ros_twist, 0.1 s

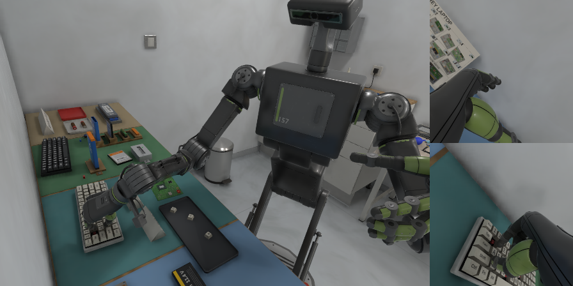R 581 -378 46, -18 -36 -92, 85 -52 3, 7, tips 14 31 125, 16 62 126, 7 44 68, -10 41 60, -22 40 55. L 524 201 433, 33 -93 -17, -92 -35 14, 96, tips 15 12 123, 21 -106 124, 4 -106 125, -13 -107 122, -28 -104 102. Base. Camera 895 165 633, -77 -45 -46, -54 84 8

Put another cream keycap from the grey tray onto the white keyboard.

right_twist: {linear: {x: -0.025, y: 0.015, z: 0.014}, angular: {x: 0.10, y: 0.13, z: 0.09}}
right_gripper: {position: 0.019}
right_thumb: {thumb_x: 0.000, thumb_y: 0.000, thumb_z: 0.000}
right_index: {index_x: 0.000, index_y: 0.000, index_z: 0.000}
right_middle: {middle_x: 0.000, middle_y: 0.000, middle_z: 0.000}
right_ring: {ring_x: 0.000, ring_y: -0.010, ring_z: 0.007}
right_little: {little_x: 0.000, little_y: 0.000, little_z: 0.000}
left_twist: {linear: {x: 0.000, y: 0.000, z: 0.000}, angular: {x: 0.00, y: 0.00, z: 0.00}}
left_gripper: {position: 0.096}
left_thumb: {thumb_x: 0.000, thumb_y: 0.000, thumb_z: 0.000}
left_index: {index_x: 0.000, index_y: 0.000, index_z: 0.000}
left_middle: {middle_x: 0.000, middle_y: 0.000, middle_z: 0.000}
left_ring: {ring_x: 0.000, ring_y: 0.000, ring_z: 0.000}
left_little: {little_x: 0.000, little_y: 0.000, little_z: 0.000}
cmd_vel: {linear: {x: 0.000, y: 0.000}, angular: {z: 0.00}}
